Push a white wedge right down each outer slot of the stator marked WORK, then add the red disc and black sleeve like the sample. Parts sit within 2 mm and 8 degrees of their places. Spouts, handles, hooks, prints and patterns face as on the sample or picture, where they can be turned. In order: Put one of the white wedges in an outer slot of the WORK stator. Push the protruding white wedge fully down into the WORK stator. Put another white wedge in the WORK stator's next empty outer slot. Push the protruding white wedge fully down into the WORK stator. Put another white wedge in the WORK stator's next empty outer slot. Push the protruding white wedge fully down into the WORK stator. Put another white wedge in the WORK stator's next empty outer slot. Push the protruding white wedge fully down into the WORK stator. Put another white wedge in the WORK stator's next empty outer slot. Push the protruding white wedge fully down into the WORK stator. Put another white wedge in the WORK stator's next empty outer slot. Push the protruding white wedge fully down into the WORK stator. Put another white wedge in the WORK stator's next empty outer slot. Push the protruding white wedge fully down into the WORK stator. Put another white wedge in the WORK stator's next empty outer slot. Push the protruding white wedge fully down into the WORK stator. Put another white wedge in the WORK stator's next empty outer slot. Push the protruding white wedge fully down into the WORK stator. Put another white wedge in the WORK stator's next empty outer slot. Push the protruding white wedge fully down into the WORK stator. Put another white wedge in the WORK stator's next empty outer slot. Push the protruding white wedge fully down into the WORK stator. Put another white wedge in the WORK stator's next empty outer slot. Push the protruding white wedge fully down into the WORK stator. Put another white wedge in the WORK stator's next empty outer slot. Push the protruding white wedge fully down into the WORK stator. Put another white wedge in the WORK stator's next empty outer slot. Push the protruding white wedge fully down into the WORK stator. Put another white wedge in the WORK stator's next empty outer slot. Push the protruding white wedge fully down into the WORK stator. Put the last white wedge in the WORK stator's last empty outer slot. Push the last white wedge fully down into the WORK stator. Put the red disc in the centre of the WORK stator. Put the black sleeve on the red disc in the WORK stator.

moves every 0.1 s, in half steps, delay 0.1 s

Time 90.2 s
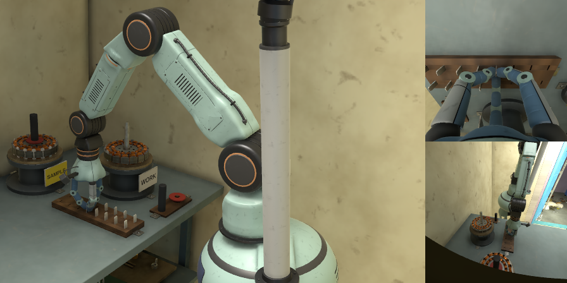C521 R426691599500600500452500587002t500492646i506505645m490506647e469560570

Ri493492494
Rt500508495i494491494
R500498500
R500482500
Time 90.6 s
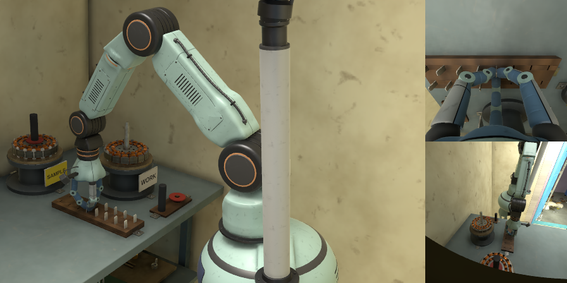C521 R426691599500600500452500587001t500493645i506505644m490506647e469560570

R500460500500496500500
R503440503500484500500
R505428506500470500500
R514428516500464500500
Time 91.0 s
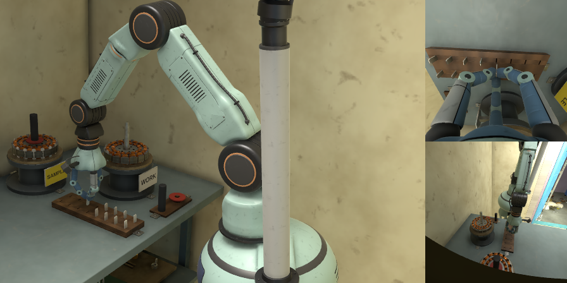C521 R426681599500600500444500583001t500493645i506505644m490506647e473555568

R523434527500464500500
R533440538500464500500
R540450543500466500500
R543456546500466500500
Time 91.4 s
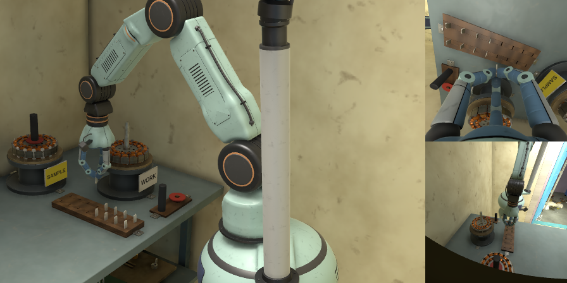C521 R432667606499600500424500565001t500493645i506505644m490506647e482547566

R545458550499464498500
R546462551501464497500
R547468553502464499500
R548474555500464500500
